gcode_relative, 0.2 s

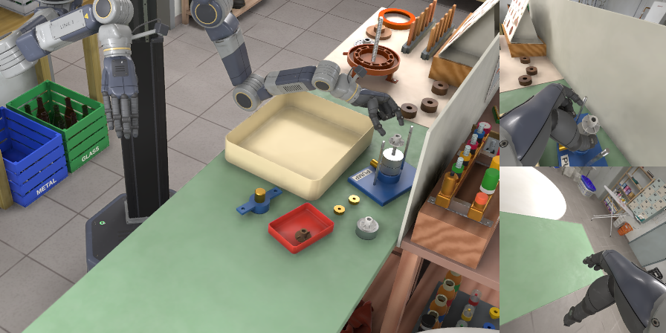R 573 -55 394, 0 0 -100, 100 0 0, 96, tips 15 -12 123, 21 106 124, 4 106 125, -13 107 122, -28 104 102. L 425 670 184, 68 36 -64, 46 -89 0, 42, tips 15 -8 124, 15 -86 125, 7 -44 74, -10 -40 66, -22 -40 58. Base. Camera 1816 -83 1268, -75 19 -64, 21 98 5

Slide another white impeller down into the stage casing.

T2 G91 G1 X0.3 Y0.3 Z1.9 A0.0 B0.0 C0.0 S41.9
T2 M100 (little) -0.1 0.1 1.1
